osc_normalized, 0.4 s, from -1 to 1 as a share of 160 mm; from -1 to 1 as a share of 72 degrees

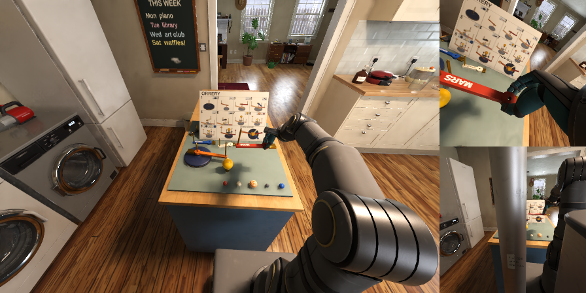R 521 -15 1055, 6 30 -95, 98 -20 0, 25, tips 12 21 104, 19 58 105, 5 59 105. Base. Head 3 41. Camera 23 163 1475, 75 4 -66, 5 -100 0

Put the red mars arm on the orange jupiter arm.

[0.137, 0.546, 0.059, -0.001, -0.005, 0.049, 0.75, 0.000, 0.000, 0.000, 0.000, 0.000, 0.000, 0.000, 0.000, 0.000, 0.000, 0.000, 0.000, 0.000, 0.000]
